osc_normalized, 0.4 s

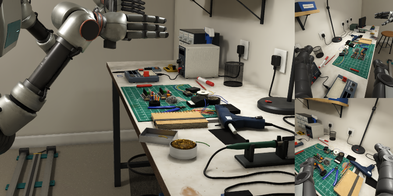R 525 -269 1067, 86 47 -20, 51 -83 24, 126, tips 0 -76 145, 23 74 147, 0 74 147, -23 100 131. L 566 327 1111, 49 -83 -27, -87 -46 -17, 126, tips 0 76 145, 23 -74 147, 0 -74 147, -23 -74 147. Base. Camera 344 -1292 1163, 18 95 -27, 98 -19 1

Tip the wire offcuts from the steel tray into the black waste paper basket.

[-0.001, -0.047, -0.040, 0.015, 0.083, -0.084, -0.79, 0.000, 0.068, -0.001, 0.000, -0.069, 0.000, 0.000, -0.069, 0.000, 0.000, 0.002, -0.006, 0.000, 0.000, 0.000, 0.000, 0.000, 0.000, -1.00, 0.000, 0.000, 0.000, 0.000, 0.000, 0.000, 0.000, 0.000, 0.000, 0.000, 0.000, 0.000, 0.000, 0.000, 0.000]
